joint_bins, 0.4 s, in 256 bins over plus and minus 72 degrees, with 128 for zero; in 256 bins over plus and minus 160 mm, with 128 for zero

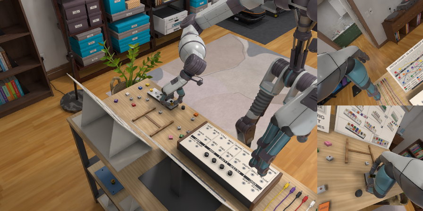R joints 46 47 -57 119 14 -88 80, 594 -200 23, 0 0 -100, 93 -37 0, 4, tips 24 40 133, 28 75 136, 9 55 80. L joints 99 64 -60 88 73 -80 20, 771 488 483, 0 0 -100, -100 0 0, 119, tips 22 14 152, 30 -130 154, 6 -130 154. Torso joints 534. Base. Camera 1186 669 936, -38 -65 -66, -86 52 -1

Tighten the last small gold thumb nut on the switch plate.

139 144 118 122 164 182 61 14 128 127 128 127 129 128 128 128 128 128 128 128 128 128 128 128 255 128 128 128 128 128 128 128 128 128 128 128 128 128
